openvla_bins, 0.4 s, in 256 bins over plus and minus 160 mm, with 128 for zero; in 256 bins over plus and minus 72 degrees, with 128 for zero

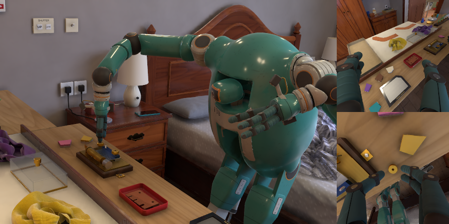R -260 92 1562, -7 95 30, -9 -30 95, 35, tips 0 -27 145, 12 25 146, -12 25 147. L 173 30 990, -93 36 3, -2 -14 99, 126, tips 0 75 145, 12 -74 147, -12 -74 147. Base. Camera 630, 7 -95 -31

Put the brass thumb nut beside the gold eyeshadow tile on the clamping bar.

127 146 133 128 128 128 71 128 128 128 128 128 128 128 128 128 128 128 128 128 128 128 255 128 128 128 128 128 128 128 128 128 128 128 128
